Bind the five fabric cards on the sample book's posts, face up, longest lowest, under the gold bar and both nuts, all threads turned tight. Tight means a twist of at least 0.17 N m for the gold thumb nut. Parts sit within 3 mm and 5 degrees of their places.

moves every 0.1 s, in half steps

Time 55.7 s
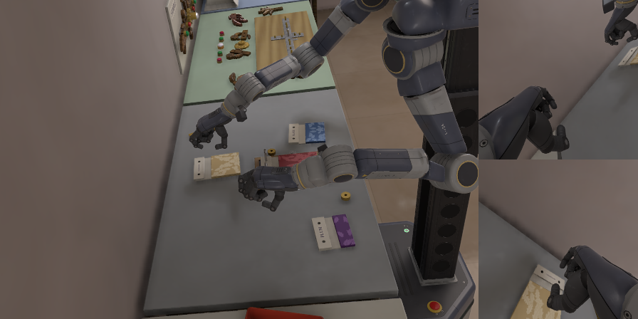C536 R442711549484599497401484497021t517522606i517572607m506543574r490540566l478539560e526675613 L478691463446584497581551472022t516479607i517428608m506456574r490460566l478461560e597688468

R436556499505498472500
R463562500504498474500
R484550503503500481500
R496532502501500491500
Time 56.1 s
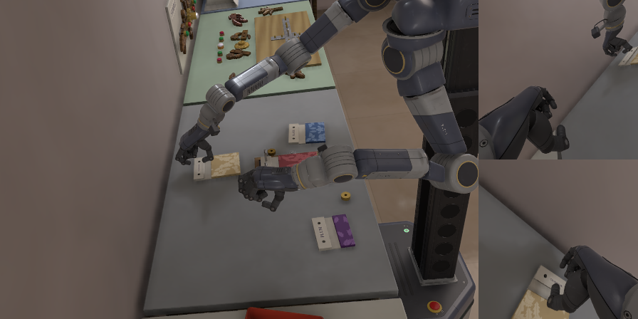C536 R432723549504600500400504495021t517522606i517572607m506543574r490540566l478539560e517666602 L478691463446584497581551472022t516479607i517428608m506456574r490460566l478461560e597688468

R503516501501500497500
R503504503
R502498504500500500500
hold
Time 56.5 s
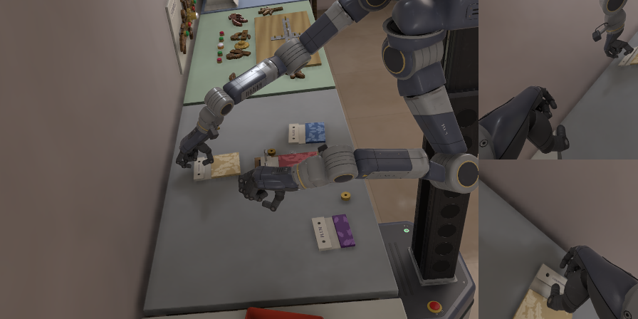C536 R432725549505600501400505495021t517522606i517572607m506543574r490540566l478539560e517666601 L478691463446584497581551472022t516479607i517428608m506456574r490460566l478461560e597688468

hold
R503506501
R503514501
R503520501
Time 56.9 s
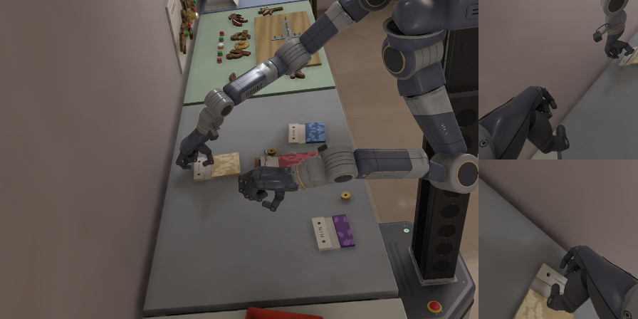C536 R432727549505600501400505495021t517522606i517572607m506543574r490540566l478539560e517666601 L478691463446584497581551472022t516479607i517428608m506456574r490460566l478461560e597688468

R503524501
R503522501
R503516501t500504500i500496500
R503508501t500505500i500495500
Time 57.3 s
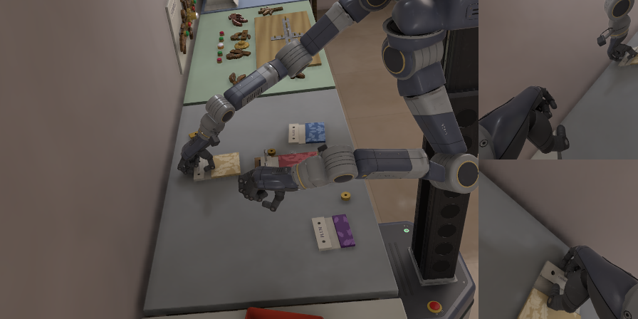C536 R432731549505600501400505495020t517523606i517571607m506543574r490540566l478539560e518667599 L478691463446584497581551472022t516479607i517428608m506456574r490460566l478461560e597688468

R503504503
Rt500499500i500499500
Rt500502499i501496498m500500498r500500498l501500498
Rt500503499i501495498m500500497r500500497
Rt500505499i501494498m500500497l501500497
